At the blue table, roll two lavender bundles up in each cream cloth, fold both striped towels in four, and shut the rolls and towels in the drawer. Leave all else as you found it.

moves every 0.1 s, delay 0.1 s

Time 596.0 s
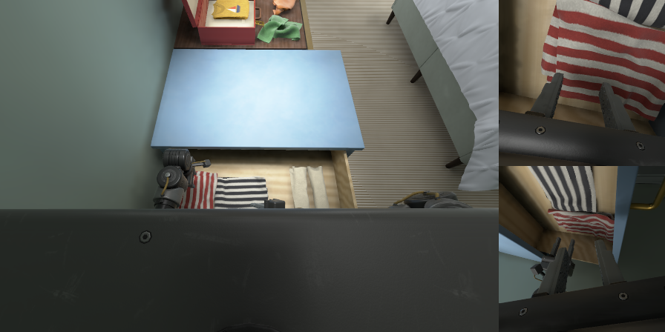C566 R501674287439571536497543410034e609620272 L437702327499600503499503400048e432638248 E500566

R523504471508500498500 L498467492504500500506
R519509472507501499500 L498467493504500500500
R516512472507501499500 L498467494504500500505e500500489
R515512472507501499500 L498467496505500500500e501500489
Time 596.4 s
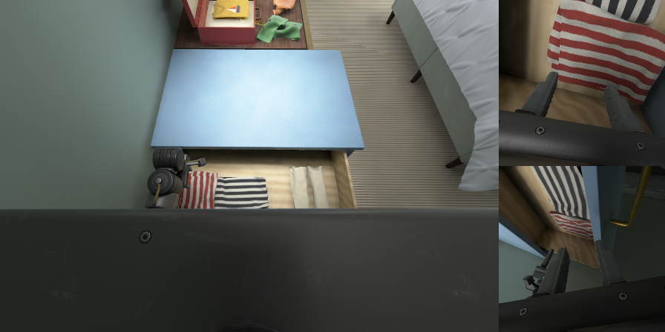C566 R512676274441567545500555417034e615621252 L436687324499600510499510400065e430638240 E500566

R515512472506501499500 L499467497507500500505e499499489
R514513475506501499500 L499467499508500500500e496499490
R511515479506501499500 L498467500508500500505e496499491
R507518486 L498467501508500500500e496500493
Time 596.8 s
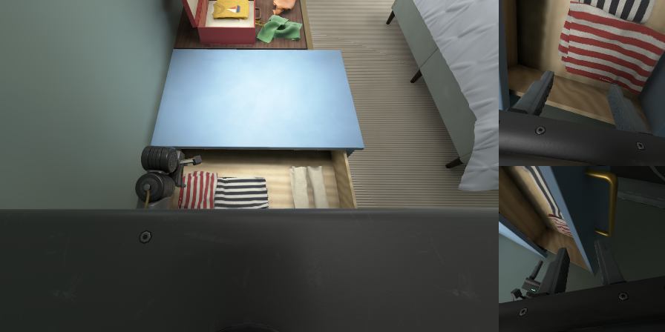C566 R518681263442564551500563422034e615621241 L435673323499598520499520402075e429638236 E500566

R502520493 L498468500508500499505e496500494
R498522500 L499467500508500500500e496500495
R496523503 L499469500508500500500e497499496
R495523504 L499480501506500500500
